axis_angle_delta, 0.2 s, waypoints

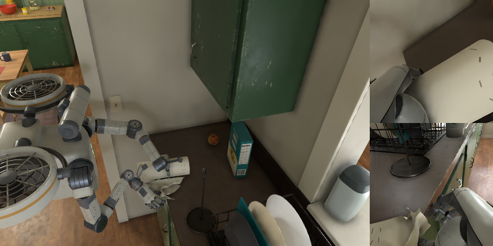R 398 -110 916, 67 9 -73, 12 -99 -1, 38, tips 15 20 124, 21 72 125, 4 74 125, -12 73 122, -28 75 109. L 474 49 964, 19 12 -97, -13 -98 -14, 89, tips 16 6 124, 21 -102 125, 4 -95 127, -13 -95 122, -28 -101 103. Camera 249 -1013 2107, 23 76 -60, 96 -29 1

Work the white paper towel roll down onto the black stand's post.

right position: 0.1 0.0 0.4; gripper: 3.2; thumb: 0.0 0.3 0.0; index: 0.0 -0.5 0.0; middle: 0.0 -0.4 0.0; ring: 0.0 -0.6 0.0; little: 0.0 -0.5 0.0
left position: 0.0 0.0 0.0; gripper: 7.4; thumb: -0.3 -2.1 0.1; index: 0.0 1.5 0.3; middle: 0.0 1.3 -0.1; ring: 0.0 0.4 0.0; little: 0.0 -0.4 -0.2
